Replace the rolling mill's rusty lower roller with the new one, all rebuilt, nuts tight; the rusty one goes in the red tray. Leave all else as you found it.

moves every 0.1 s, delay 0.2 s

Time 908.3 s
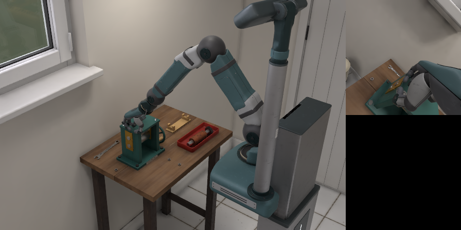C531 R455771660500600500416500554009t522530606i518565608m506543574e531654615

R510502501500501500500t496499501
R504502505
R504502507500502500500i499499500
R506501508t499500500i499498500
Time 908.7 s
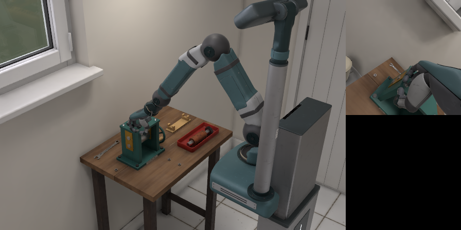C531 R460771657500600500416500554010t519529606i518566607m506543574e534651614

R507501506499502500500
R506500502i500496499
R506500501500501500500i500495499
R506500503500501500500
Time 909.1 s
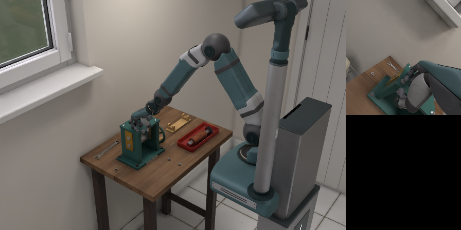C531 R462771660500600500418500557011t518529606i517567608m506543574e535651615

R503499505i500494498
R492499509
R482500512i500498499
R484501508i500502500
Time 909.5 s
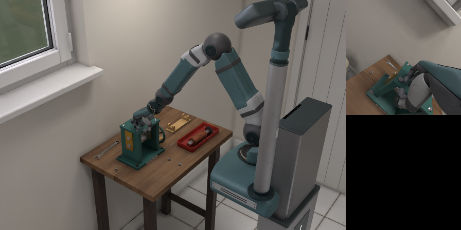C531 R463771662500600500418500557009t517529606i518563607m506543574e536651615

R491501500500499500500
R496500495i500502501
R497501494500499500500t503500500
R496501494500499500500t505500500
